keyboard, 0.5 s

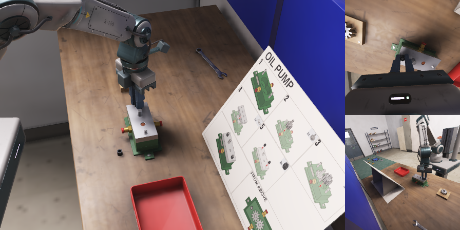R -89 758 842, 0 100 -1, 65 -1 -76, 12. Camera 830, 1 69 72, 100 -1 0

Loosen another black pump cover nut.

> f1 s1 e7 z15
